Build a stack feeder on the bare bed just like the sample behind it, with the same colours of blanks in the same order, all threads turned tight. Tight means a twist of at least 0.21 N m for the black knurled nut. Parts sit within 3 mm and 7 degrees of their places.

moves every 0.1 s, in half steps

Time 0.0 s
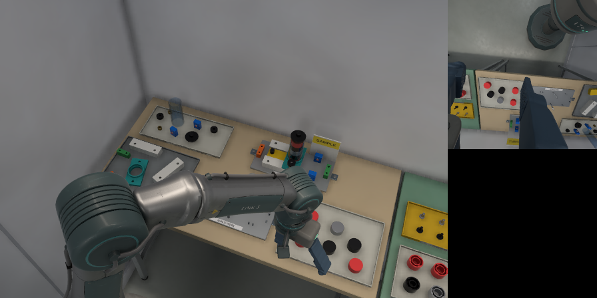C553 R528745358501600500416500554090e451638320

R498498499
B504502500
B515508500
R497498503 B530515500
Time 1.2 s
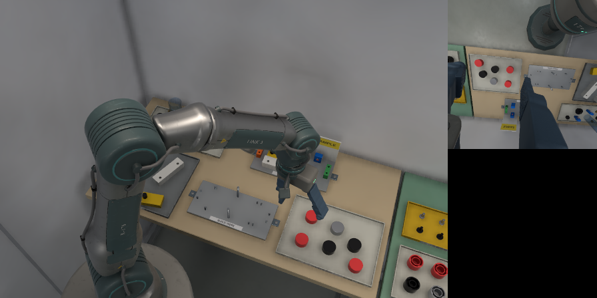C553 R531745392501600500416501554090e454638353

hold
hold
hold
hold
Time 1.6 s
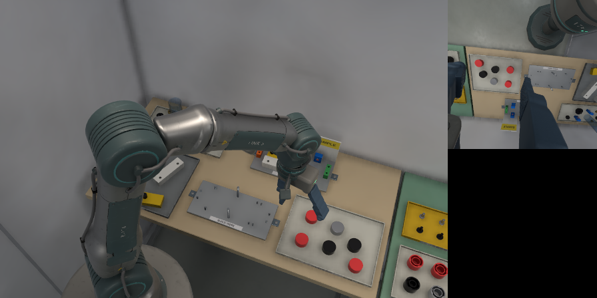C553 R531745392500600500416500554090e455638354

hold
R479490507500494500500
R459484516500486500500
R431488529500474500500
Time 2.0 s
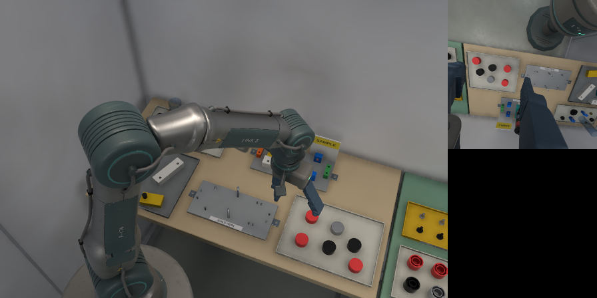C553 R526744394500600500413500549090e452638353

R411498538500466500460
R394510547500456500460
R385516551500450500460
R380520554502446501500
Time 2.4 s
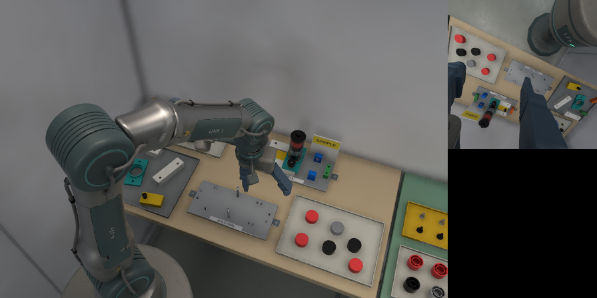C553 R505746404502600499402502519090e442636350

R380522554502444501500
R381526552500442502500
R381528552501440504500
R381530552501436504460
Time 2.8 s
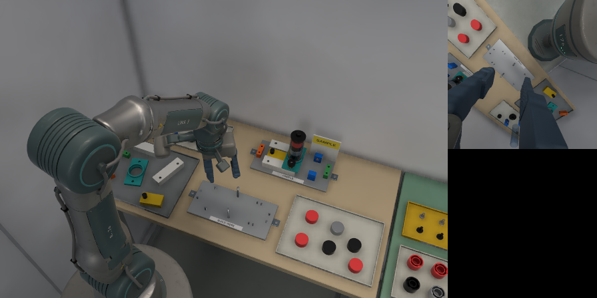C553 R482752415502600500402501478050e437635349

R381530552501436504500
R381532552501434504500
R381534554501434504500
R383536553501432504500
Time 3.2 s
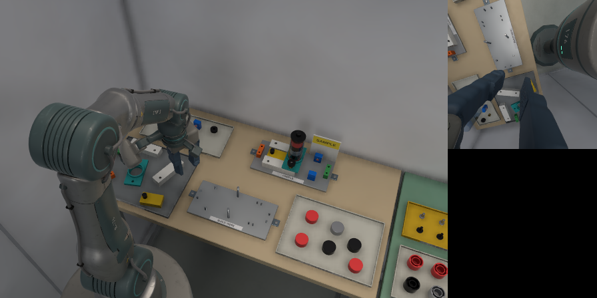C553 R458759426502600499422501437034e436636353

R383536553503434503500
R383538551503434503500
R385540551501434504500
R385544551500434502500
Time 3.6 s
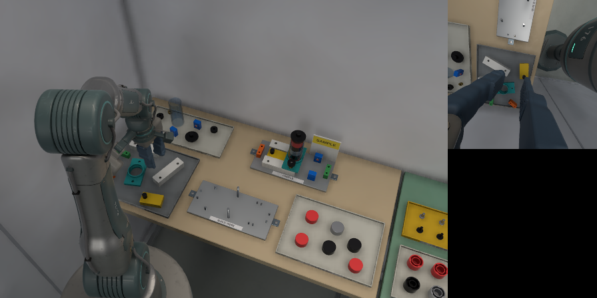C553 R438766435501600500453501412034e434638365

R387546552500436502500
R389550550501436504500
R391556550501438504500
R396564546501442504500
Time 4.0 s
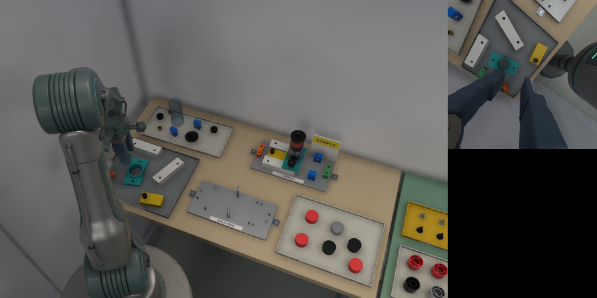C553 R416776446501600500496500400034e426643381

R402574545501444504500
R416586537501446504500
R431596531500450502500
R453598520500458502500
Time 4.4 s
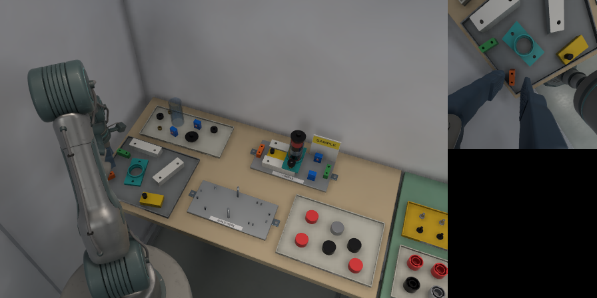C553 R397796455501600499536499407034e415653398

R474592511502466501500
R491572504503476503500
R498550500502486501500
R502524500
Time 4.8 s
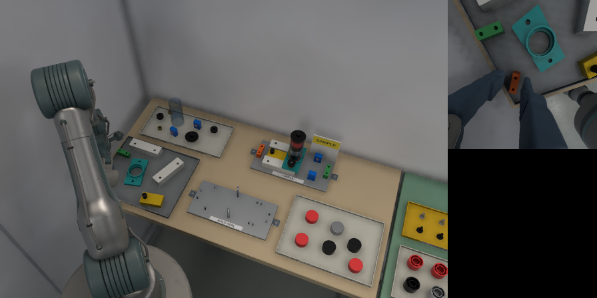C553 R395809456501600500550500413034e411663409

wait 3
R500498498
hold
hold
R501496496
hold
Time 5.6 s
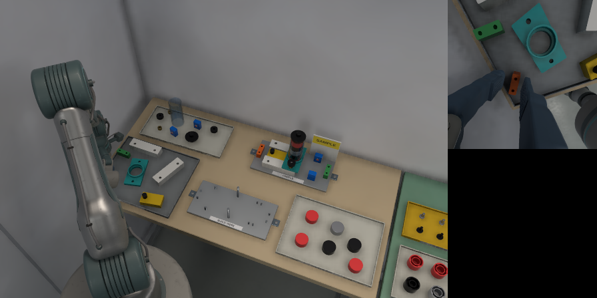C553 R395810456500600500550500413034e410663409

hold
hold
R500496498
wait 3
R500514502500494500492
R499530506500490500500
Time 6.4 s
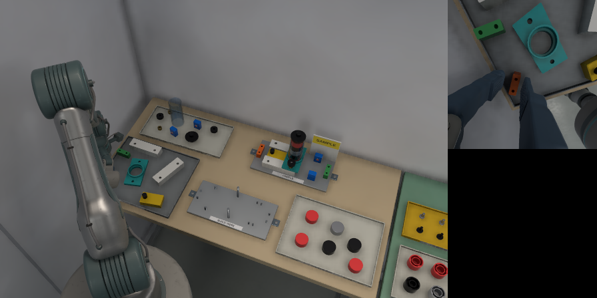C553 R394811456500600500552500415031e410664410

R500536508
R498528507
R500516500500500502500
R499504496500500502474
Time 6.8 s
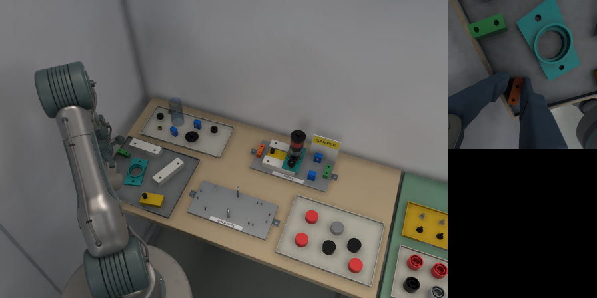C553 R394817458500600500554500416021e409669414

hold
hold
hold
R501494498
R505480497500506500500
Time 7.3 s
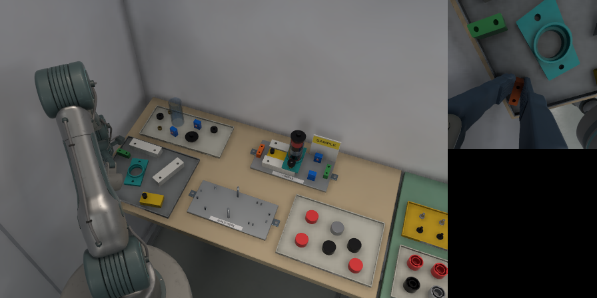C553 R394816457500600500554500416015e409668414

R511462495500516500500
R533456490500534500500
R555462482500550498500
R575472477500566498500
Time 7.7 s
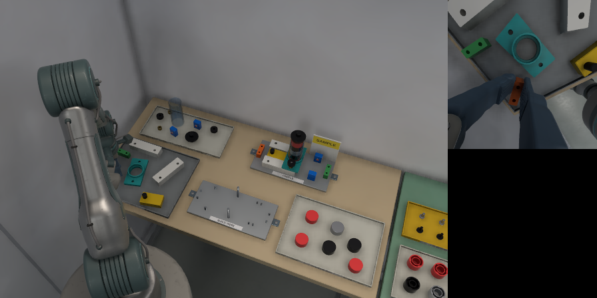C553 R402809455500600500529500404015e414663410

R584480475500576498500
R584486473500582500500
R582488474500582500500
R578490475500582498500
